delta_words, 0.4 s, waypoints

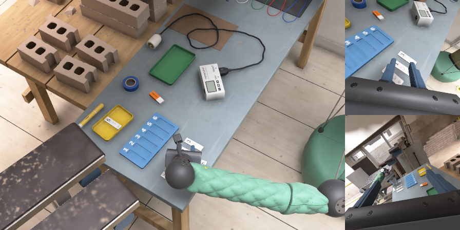R 111 1108 1237, -63 7 -77, -73 30 62, 110. L 2 1355 767, 10 63 77, 99 0 -13, 32. Camera 1424, -3 83 55, 100 3 0

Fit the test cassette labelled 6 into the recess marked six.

R right 0 tipaway 0 L right 53 down 22 near 32 tipnear 1 cw 13 open 3
